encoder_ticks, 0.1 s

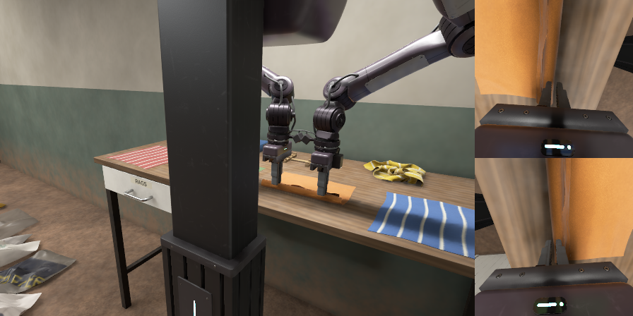R joints 60 25 -113 99 -57 -32 70, 298 -74 885, 0 0 -100, 100 0 0, 9. L joints 62 24 -116 99 -56 -30 72, 298 73 885, 0 0 -100, -100 0 0, 9. Torso joints 945. Base. Camera -460 -284 1202, 80 53 -28, 56 -83 0
2731,2332,763,3169,1396,1683,2842,9,2757,2316,731,3170,1410,1701,2866,9,945,0,0,2048

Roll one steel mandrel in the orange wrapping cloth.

2729,2331,762,3165,1400,1686,2839,9,2756,2315,731,3167,1411,1704,2863,10,945,0,0,2048
